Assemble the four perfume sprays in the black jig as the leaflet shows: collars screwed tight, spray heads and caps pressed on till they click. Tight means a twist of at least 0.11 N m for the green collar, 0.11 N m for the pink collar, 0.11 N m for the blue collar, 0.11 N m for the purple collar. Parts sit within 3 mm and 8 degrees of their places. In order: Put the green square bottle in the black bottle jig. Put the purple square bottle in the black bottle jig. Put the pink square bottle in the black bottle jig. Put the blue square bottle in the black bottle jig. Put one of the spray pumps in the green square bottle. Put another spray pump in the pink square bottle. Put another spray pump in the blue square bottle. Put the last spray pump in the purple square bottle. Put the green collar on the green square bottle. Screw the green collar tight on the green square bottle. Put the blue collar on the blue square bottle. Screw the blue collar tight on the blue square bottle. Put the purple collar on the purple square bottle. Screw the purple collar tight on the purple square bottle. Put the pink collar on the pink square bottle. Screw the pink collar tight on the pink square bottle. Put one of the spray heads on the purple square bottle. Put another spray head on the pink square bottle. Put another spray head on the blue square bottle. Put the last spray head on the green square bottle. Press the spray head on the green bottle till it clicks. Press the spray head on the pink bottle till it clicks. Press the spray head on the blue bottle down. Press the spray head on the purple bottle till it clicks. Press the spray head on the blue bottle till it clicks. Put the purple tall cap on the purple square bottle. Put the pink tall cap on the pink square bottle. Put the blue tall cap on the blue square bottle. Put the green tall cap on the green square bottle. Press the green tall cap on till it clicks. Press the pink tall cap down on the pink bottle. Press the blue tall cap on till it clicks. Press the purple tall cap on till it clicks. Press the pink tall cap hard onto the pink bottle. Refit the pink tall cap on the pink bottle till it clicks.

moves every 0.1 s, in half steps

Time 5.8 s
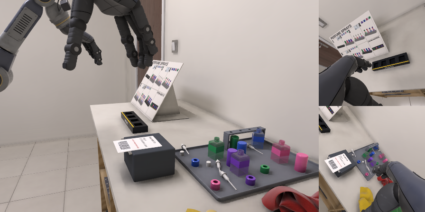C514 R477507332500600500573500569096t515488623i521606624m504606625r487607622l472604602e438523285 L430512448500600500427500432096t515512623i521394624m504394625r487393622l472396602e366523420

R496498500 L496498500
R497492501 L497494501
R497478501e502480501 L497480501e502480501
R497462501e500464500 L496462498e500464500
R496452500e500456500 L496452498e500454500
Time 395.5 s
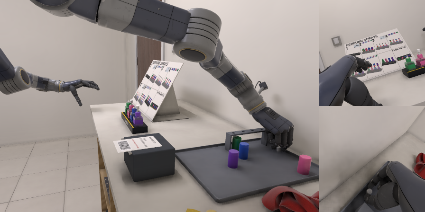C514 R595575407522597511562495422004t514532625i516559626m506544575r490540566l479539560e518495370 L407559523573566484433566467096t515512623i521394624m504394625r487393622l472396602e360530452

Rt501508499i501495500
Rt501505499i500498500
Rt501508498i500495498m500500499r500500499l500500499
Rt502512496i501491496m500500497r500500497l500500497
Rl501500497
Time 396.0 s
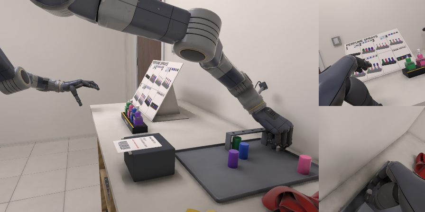C514 R595576407522597511562495422002t514533625i516556625m506544573r490540564l479539558e518495370 L408559523573566484433566468096t515512623i521394624m504394625r487393622l472396602e360530452

Rt502513496m500500497r500500497
Ri501492498m500500497r500500497l501501497
Rm500500497
Rm500500497r500500497l500500498
Rm500500497r500500497l500500498
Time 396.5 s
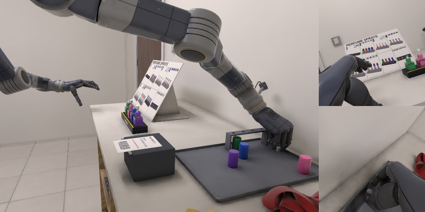C514 R595576407522597511562495422002t515534625i516557626m506544568r490540560l479540554e518495370 L408559523573566484433566468096t515512623i521394624m504394625r487393622l472396602e360530452

hold
R500498496m500500497r500501497l500501498
R500474496e505478494
R497442496t501510497m500500497l500501498e514458482
R485414503501498498500t500508498i501493497m500501498r499502500l500501499
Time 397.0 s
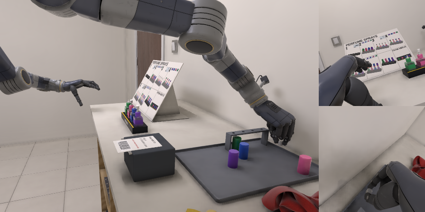C514 R595570407522597511562495422001t515534625i516557626m507544565r491541557l479541552e520490367 L408559523573567484433566468096t515512623i521394624m504394625r487393622l472396602e360530452

R467406512500494500500i501493498m500501500r499501501l500500501
R437426530500490500500i501492497m500500501
R408456546500486500500t501509498i502491497e503464481
R392474554500480500500t501509497i502490496r500500499e502472488
R390478555500478500500t501511497m500500499r500501499l500500499e502480496
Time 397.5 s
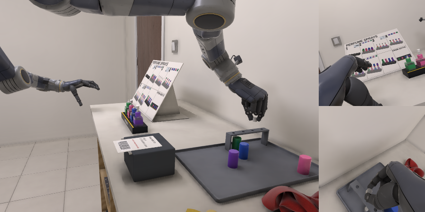C514 R577554416522597514571494429001t514534625i516557626m507544565r490542558l478541553e522479359 L408559523573566484433566468096t515512623i521394624m504394625r487393622l472396602e360530452

R389482552499476502500m500500498r500501498l500501499e502484505
R388480554499476502500t501510497l500501499e501488519
R388484554500474500500i501490497e500496525
R390484555502472501500e500494530
R390488555501472503500e499498540
